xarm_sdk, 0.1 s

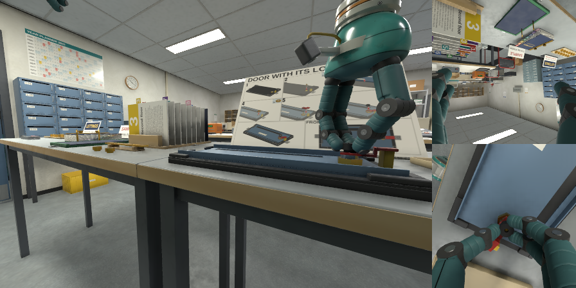R 447 22 47, 1 1 -100, 78 63 1, 7, tips 0 -12 145, 12 12 146, -12 13 146. L 206 578 335, 65 58 -50, -63 78 8, 126, tips 0 75 145, 12 -74 147, -12 -74 147. Base. Camera 166 53 62, 81 58 -9, 58 -81 0
right.set_servo_cartesian([446.9, 22.2, 46.7, 179.4, 0.0, 128.9])
right.set_gripper_position(48)
right.move_thumb(0.0, -12.1, 145.0)
right.move_index(11.5, 11.6, 146.1)
right.move_middle(-11.5, 12.6, 146.1)
left.set_servo_cartesian([206.5, 578.0, 334.9, 171.0, 59.8, -148.9])
left.set_gripper_position(850)
left.move_thumb(0.0, 75.1, 145.4)
left.move_index(11.5, -74.0, 146.6)
left.move_middle(-11.5, -74.0, 146.6)
base.move(0.0, 0.0, 0.0)

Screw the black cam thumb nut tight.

right.set_servo_cartesian([446.7, 22.6, 47.2, 179.4, 0.0, 120.1])
right.set_gripper_position(0)
right.move_thumb(0.0, 10.2, 133.1)
right.move_index(11.5, -5.8, 138.0)
right.move_middle(-11.5, -4.3, 138.8)
left.set_servo_cartesian([206.4, 578.0, 334.8, 171.0, 59.8, -148.9])
base.move(0.0, -0.1, 0.0)
